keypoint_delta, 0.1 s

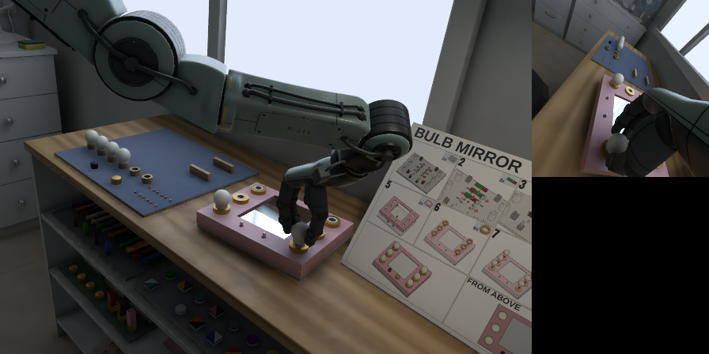R 101 418 679, 0 100 0, -54 0 84, 30, tips 19 29 149, 31 76 150, 8 79 150, -13 48 79. Base. Camera 498, 4 43 90, 100 -9 0

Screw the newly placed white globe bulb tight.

R500500500491500515510500485t501511498i499497499m500494499r500500497
